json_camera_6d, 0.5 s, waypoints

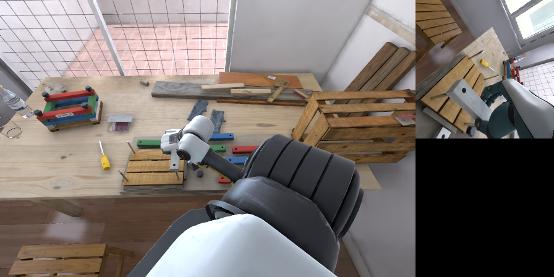R -128 46 726, 0 28 96, -100 2 -1, 26, tips 15 26 124, 25 66 125, 6 66 125, -10 42 56, -22 41 51. Base. Head -51 54. Camera 793, 0 -59 -81
{"arm": {"position": [-0.128, 0.046, 0.726], "rotation": [0.019, 0.961, -0.275, -1.000, 0.018, -0.006], "gripper": 0.026, "thumb": [0.015, 0.026, 0.124], "index": [0.025, 0.066, 0.125], "middle": [0.006, 0.066, 0.125], "ring": [-0.010, 0.042, 0.056], "little": [-0.022, 0.041, 0.051]}, "base": [0.000, 0.000, 0.000], "head": [-0.882, 0.939]}

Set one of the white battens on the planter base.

{"arm": {"position": [-0.128, 0.051, 0.732], "rotation": [0.017, 0.961, -0.277, -1.000, 0.016, -0.007], "gripper": 0.011, "thumb": [0.019, 0.063, 0.109], "index": [0.022, 0.047, 0.118], "middle": [0.005, 0.048, 0.117], "ring": [-0.011, 0.043, 0.056], "little": [-0.021, 0.041, 0.051]}, "base": [0.000, 0.000, 0.000], "head": [-0.882, 0.939]}
